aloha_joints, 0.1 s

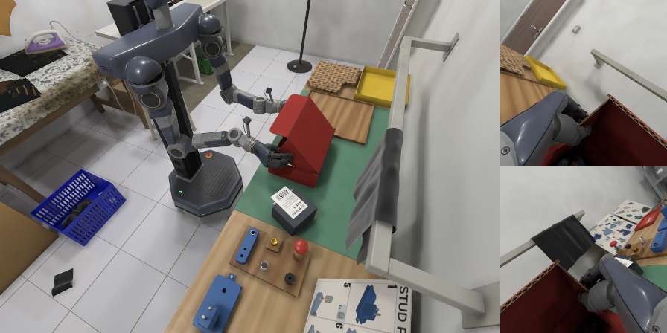R joints -33 8 17 98 -72 -31 142, 605 -139 144, 92 38 -9, 39 -90 21, 1, tips 15 40 124, 21 57 127, 4 54 125, -13 56 121, -27 50 109. L joints 36 14 -62 98 -67 -44 151, 605 141 145, 92 -38 -8, -38 -90 -20, 1, tips 15 -39 124, 22 -56 127, 4 -53 125, -12 -60 121, -28 -49 109. Torso joints 466. Base. Camera 740 -731 817, -28 56 -78, 90 43 -2
[0.625, 0.247, -1.088, 1.707, -1.168, -0.764, 2.632, 0.01, 0.015, -0.039, 0.124, 0.022, -0.056, 0.127, 0.004, -0.053, 0.125, -0.012, -0.060, 0.121, -0.028, -0.049, 0.109, -0.575, 0.136, 0.302, 1.707, -1.259, -0.539, 2.487, 0.01, 0.015, 0.040, 0.124, 0.021, 0.057, 0.127, 0.004, 0.054, 0.125, -0.013, 0.056, 0.121, -0.027, 0.050, 0.109, 0.466, 0.000, 0.000, 0.000]

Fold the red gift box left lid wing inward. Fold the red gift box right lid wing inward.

[0.627, 0.250, -1.092, 1.703, -1.143, -0.750, 2.608, 0.00, 0.015, -0.051, 0.119, 0.020, -0.039, 0.120, 0.004, -0.052, 0.124, -0.012, -0.060, 0.121, -0.028, -0.049, 0.109, -0.572, 0.136, 0.302, 1.703, -1.238, -0.528, 2.466, 0.00, 0.015, 0.039, 0.124, 0.021, 0.058, 0.127, 0.004, 0.055, 0.125, -0.013, 0.056, 0.121, -0.027, 0.051, 0.109, 0.466, 0.000, 0.000, 0.000]
